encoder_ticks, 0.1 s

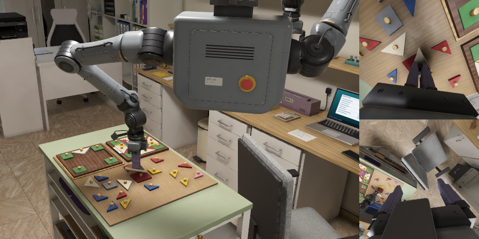R joints 140 29 -129 98 -75 40 149, 496 -219 531, 0 0 -100, 0 -100 0, 94. L joints 53 77 -109 121 -42 -33 33, 211 366 68, 0 1 -100, 100 4 0, 11. Torso joints 708. Base. Camera -1138 -34 866, 91 15 -39, 17 -99 2
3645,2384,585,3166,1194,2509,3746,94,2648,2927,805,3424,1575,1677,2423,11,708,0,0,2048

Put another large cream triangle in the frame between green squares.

3645,2383,585,3165,1194,2509,3746,94,2643,2971,821,3390,1590,1730,2458,0,708,0,0,2048
